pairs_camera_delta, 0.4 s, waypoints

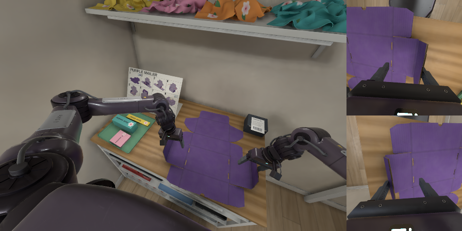R 367 243 624, -22 60 77, -92 -38 3, 81. L 8 158 704, 22 71 67, -92 -7 37, 82. Base. Camera 725, 0 -67 -74

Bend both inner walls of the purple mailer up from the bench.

R: position x=+38 y=+0 z=-20 rotation rx=-1.5 ry=+3.5 rz=-3.2 grip=+24 | L: position x=-39 y=-20 z=-3 rotation rx=+1.3 ry=-3.2 rz=+2.9 grip=+22 | base forward=+0 left=+0 turn_left=+0.0
